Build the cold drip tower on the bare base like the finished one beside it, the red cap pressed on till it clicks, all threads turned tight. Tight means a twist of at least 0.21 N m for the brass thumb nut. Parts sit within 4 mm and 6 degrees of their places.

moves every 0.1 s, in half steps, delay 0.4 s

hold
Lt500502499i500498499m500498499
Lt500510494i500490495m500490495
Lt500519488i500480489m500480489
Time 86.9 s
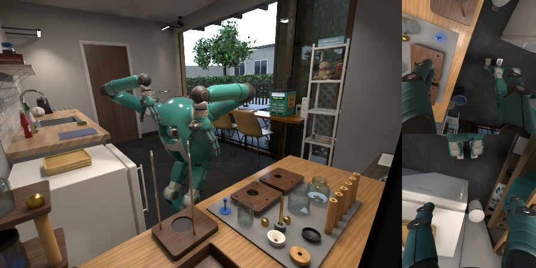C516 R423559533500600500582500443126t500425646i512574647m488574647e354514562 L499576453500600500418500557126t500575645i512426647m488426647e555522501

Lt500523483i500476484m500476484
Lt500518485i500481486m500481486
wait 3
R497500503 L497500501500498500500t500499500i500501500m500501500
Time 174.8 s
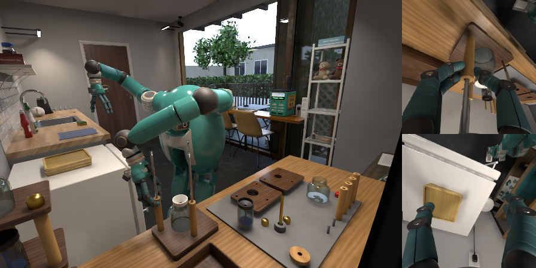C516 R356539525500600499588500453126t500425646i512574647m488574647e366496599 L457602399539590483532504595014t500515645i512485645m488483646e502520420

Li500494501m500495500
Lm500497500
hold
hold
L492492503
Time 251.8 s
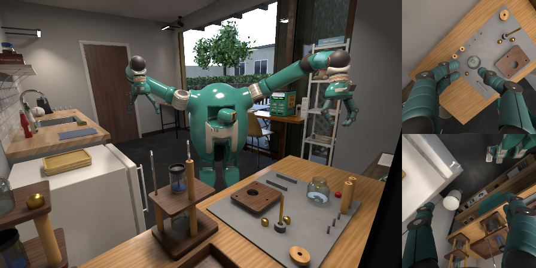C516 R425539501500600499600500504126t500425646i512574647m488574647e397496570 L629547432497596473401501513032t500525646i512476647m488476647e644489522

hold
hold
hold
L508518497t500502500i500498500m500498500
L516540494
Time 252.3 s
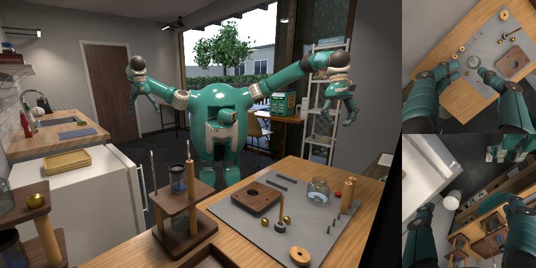C516 R425539501500600499600500504126t500425646i512574647m488574647e397496570 L629547432497596473401501513032t500525646i512476647m488476647e643489522

L525560489
L531572486
L534580485
L534584485499502502500
L533584486e502532481
L533582486
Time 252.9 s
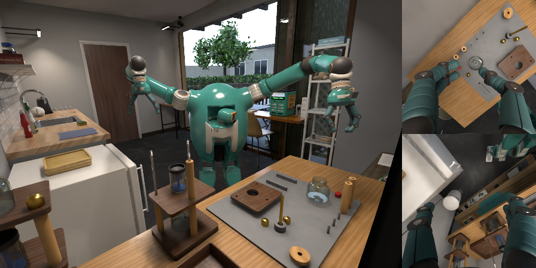C516 R425539501500600499600500504126t500425646i512574647m488574647e397496570 L632555431497596473401501513035t500527646i512474647m488474647e645492520

L531578486
L527568488
L521550492
L513532495
L506516496
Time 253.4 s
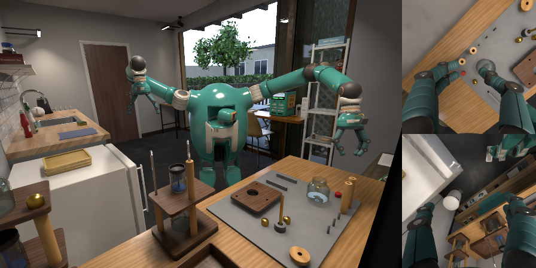C516 R425539501500600499600500504126t500425646i512574647m488574647e397496570 L642578427496596473401500514036t500527646i512474647m488474647e646502515

hold
hold
hold
hold
L497520501
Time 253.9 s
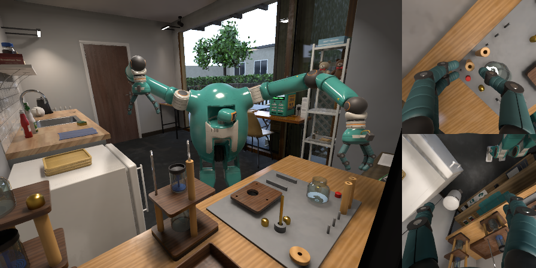C516 R425539501500600499600500504126t500425646i512574647m488574647e397496570 L647590425496596473401500514036t500527646i512474647m488474647e646509511

L493540501498500499500
L496552500
L498552499
L500546500
L500532500
L500516500
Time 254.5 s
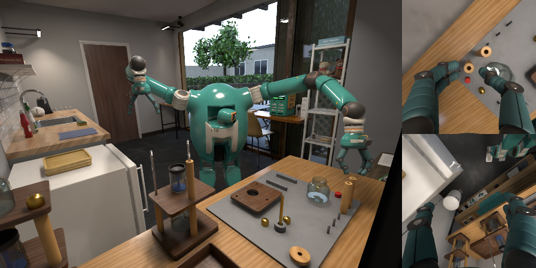C516 R425539501500600499600500504126t500425646i512574647m488574647e397496570 L646596425497596472401500514036t500527646i512474647m488474647e646511510

hold
hold
hold
hold
Lt500495500i500506500m500506500
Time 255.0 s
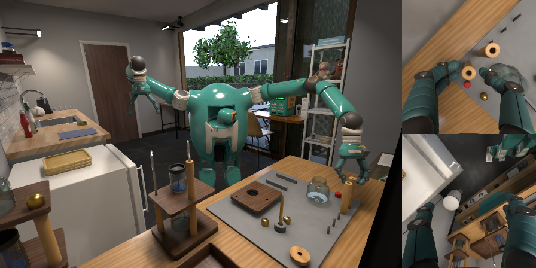C516 R425539501500600499600500504126t500425646i512574647m488574647e397496570 L646605425497596472401500514036t500527646i512474647m488474647e645516508

hold
Lt500495500i500506500m500506500
Lt500495500i500506500m500506500
Lt500495500i500506500m500506500
Lt500495500i500506500m500506500
Lt500495500i500506499m500506499
Lt500499499i500502499m500502499
Lt500495498i500504498m500504498
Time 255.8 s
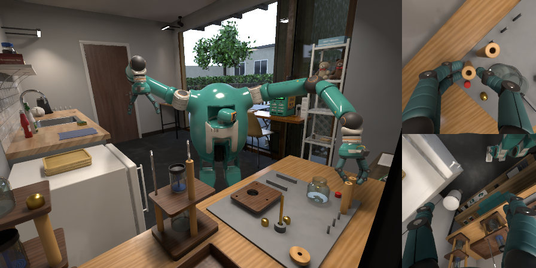C516 R425539501500600499600500504126t500425646i512574647m488574647e397496570 L646605425497596472401500514022t500520646i512481647m488481647e645516508

Lt500491496i500506497m500506497
Lt500489496i500508497m500508497
hold
L500488500
L500468500
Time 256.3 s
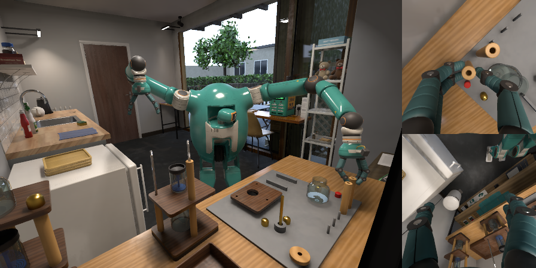C516 R425539501500600499600500504126t500425646i512574647m488574647e397496570 L646605425497596472401500514016t500518646i512485647m488485647e645516508

L500448500e500470509
L499440502e499466511
L497430501e500468513
L500420500e501466516
L497412501502500501500e498464514
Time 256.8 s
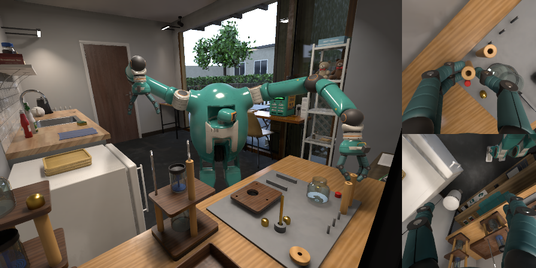C516 R425539501500600499600500504126t500425646i512574647m488574647e397496570 L646600425497596472401500514015t500517645i512485646m488485646e646515509

L492406503
L479398503
L456410508503500499500
L440422512
L428430513
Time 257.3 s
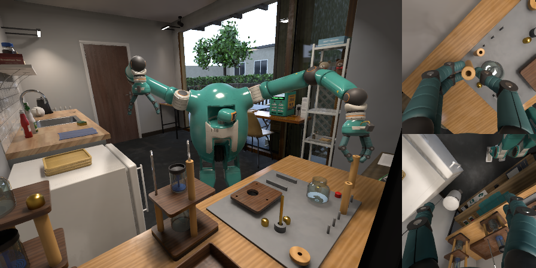C516 R425539501500600499600500504126t500425646i512574647m488574647e397496569 L645579425496596473401500514015t500517645i512485646m488485646e646505513

L423434515502500501500e480458506
L420434516
L420434516502500501500
L423434515503500499500
L421434514
